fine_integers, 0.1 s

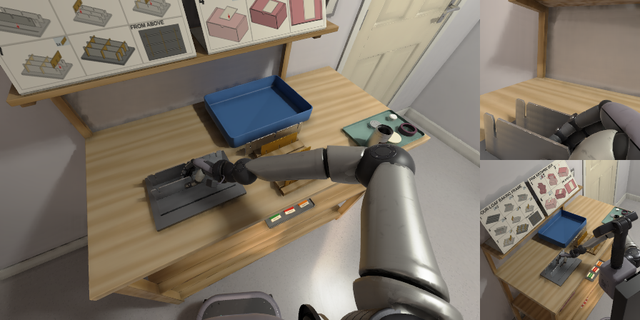R 462 136 54, -23 71 -66, 87 45 18, 14, tips 13 27 104, 17 53 105, 3 53 106, -11 52 102. Base. Head -4 53. Camera 125 -6 587, 60 -4 -80, -7 -100 0
46190,13584,5364,-11744,-21157,-7432,1353,1275,2658,10434,1691,5265,10535,307,5277,10571,-1097,5217,10168,0,0,0,-667,9204

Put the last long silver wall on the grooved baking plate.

46181,13601,5995,-11743,-21160,-7434,1441,1281,2541,10441,1668,5273,10533,309,5296,10570,-1096,5290,10168,9,-1,-3,-674,9204
